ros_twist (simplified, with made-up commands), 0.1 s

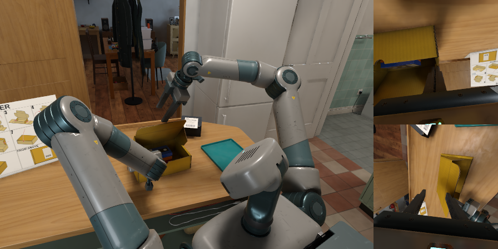R 635 -42 1178, 44 23 -87, -90 13 -42, 66. L 645 82 1002, 91 -7 -40, 8 100 -1, 2. Base. Camera -177 358 1631, 73 -47 -49, -52 -85 5

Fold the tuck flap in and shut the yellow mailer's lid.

right_twist: {linear: {x: -0.052, y: 0.000, z: -0.089}, angular: {x: 0.03, y: 0.28, z: 0.05}}
right_gripper: {position: 0.066}
left_twist: {linear: {x: 0.000, y: 0.000, z: 0.000}, angular: {x: 0.00, y: 0.00, z: 0.00}}
left_gripper: {position: 0.000}
cmd_vel: {linear: {x: 0.000, y: 0.000}, angular: {z: 0.00}}
